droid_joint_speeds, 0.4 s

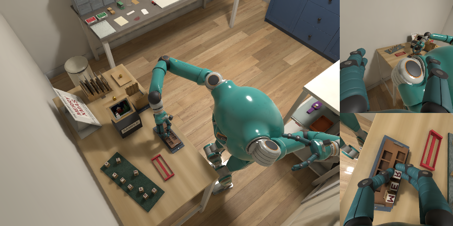R joints 92 75 -53 119 -67 68 -158, 427 -91 54, -7 55 -83, 76 57 32, 7, tips 0 -12 145, 12 6 144, -12 16 147. L joints -44 -4 133 128 5 92 -126, 0 302 311, 94 -32 -9, -32 -95 -2, 126, tips 0 75 145, 12 -74 147, -12 -74 147. Torso joints 402. Base. Camera 586 529 1245, -16 -53 -84, -94 33 -3

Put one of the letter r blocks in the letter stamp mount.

[0.04, 0.01, 0.03, -0.01, 0.05, 0.05, 0.02, 0.87, 0.000, -0.017, 0.003, 0.000, 0.013, 0.000, 0.000, 0.021, 0.003, 0.00, 0.00, 0.00, 0.00, 0.00, 0.00, 0.00, 0.00, 0.000, 0.000, 0.000, 0.000, 0.000, 0.000, 0.000, 0.000, 0.000, 0.000, 0.000, 0.000, 0.000]
